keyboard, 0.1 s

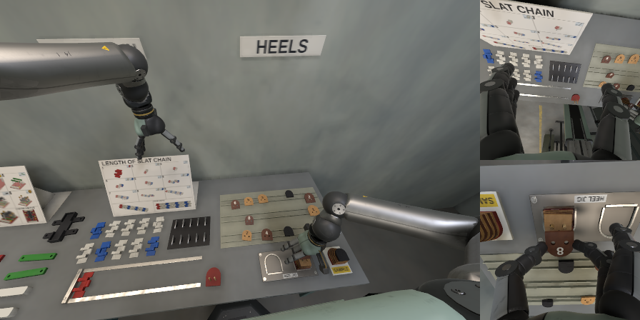R 256 710 207, 0 100 0, -99 0 -15, 37, tips 0 -28 144, 23 78 145, 0 26 146, -23 78 145. L -301 397 466, 0 100 0, 99 0 14, 126, tips 0 76 145, 23 -74 147, 0 -74 147, -23 -74 147. Base. Camera 1593, 0 69 72, 100 0 0

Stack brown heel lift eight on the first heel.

R> f1 s4 x14
